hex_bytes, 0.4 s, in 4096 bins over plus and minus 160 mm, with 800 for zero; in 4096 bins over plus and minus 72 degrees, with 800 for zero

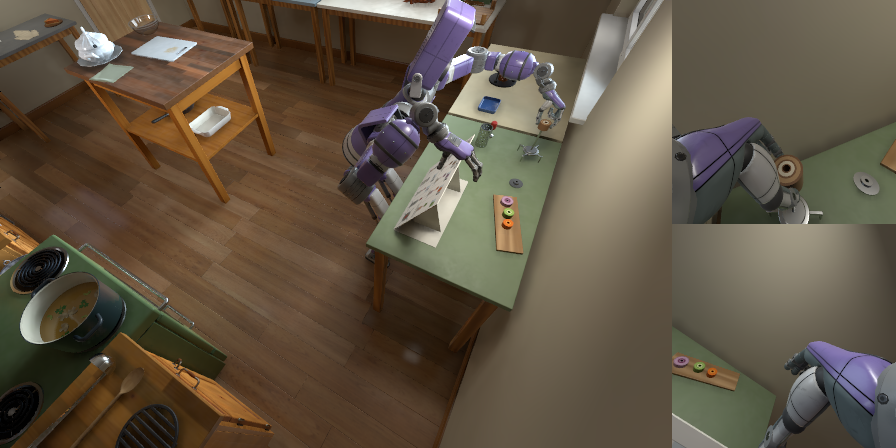R 327 736 718, 15 98 -9, 85 -17 -50, 96, tips 15 -12 123, 21 106 124, 4 106 125, -13 107 122. L 862 953 1183, -25 90 -36, -82 0 57, 25, tips 15 -18 124, 15 -72 125, 6 -44 67, -10 -41 59. Base. Camera 1119, -7 81 58, 100 8 0

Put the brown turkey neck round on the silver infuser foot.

80080080080080080000080080080080080080080080080080080080074380198B800800800E2E800800800800800800800800800800800800800800800
